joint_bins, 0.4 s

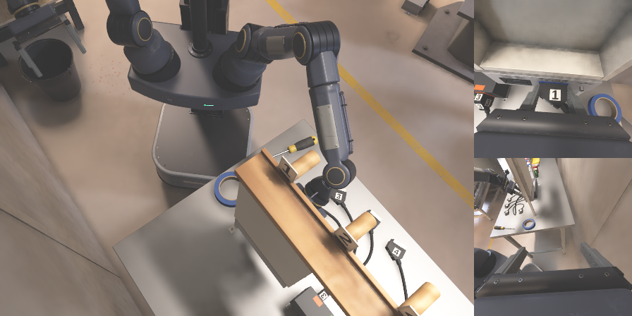R joints 14 -26 -12 108 27 75 106, 323 -286 1175, 55 56 -62, 67 -74 -7, 110. L joints 11 35 -17 75 43 56 84, 622 316 971, 49 -51 -70, -72 -69 0, 52. Torso joints 470. Base. Camera 893 185 1989, -41 0 -91, -12 99 5

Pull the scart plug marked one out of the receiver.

128 127 128 128 128 128 128 255 134 122 127 133 128 133 121 97 128 128 128 128
